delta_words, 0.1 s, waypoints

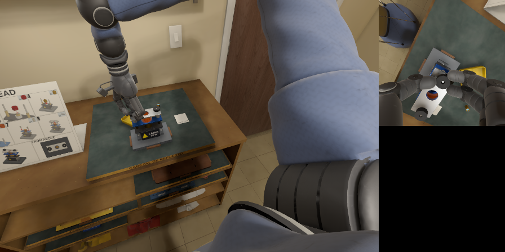R -219 421 490, 0 100 0, -72 0 69, 19, tips 0 -22 159, 15 20 161, -15 20 160. Base. Camera 588, 0 70 71, 100 0 0

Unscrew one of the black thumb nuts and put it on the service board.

R away 1 ccw 25 close 2t500498500i500498499m500495500 B500499500
